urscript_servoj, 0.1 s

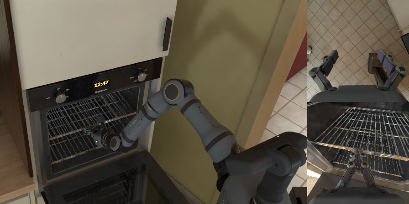R joints -54 129 97 16 -55 146, 566 -595 227, 61 -69 -39, -75 -67 0, 0. L joints 31 104 137 99 -91 -133, 388 331 447, 41 15 -90, 8 -99 -13, 106. Torso joints 781. Camera 444 561 1357, -9 -77 -63, -99 2 12
servoj([-0.9381, 2.2526, 1.7009, 0.2820, -0.9531, 2.5473]) # right
rq_move(255) # right
servoj([0.5465, 1.8120, 2.3888, 1.7195, -1.5853, -2.3261]) # left
rq_move(0) # left
set_torso([0.781])

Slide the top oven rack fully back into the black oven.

servoj([-0.9463, 2.2547, 1.6777, 0.2828, -0.9335, 2.5484]) # right
rq_move(252) # right
servoj([0.5422, 1.8255, 2.3888, 1.7256, -1.5729, -2.3271]) # left
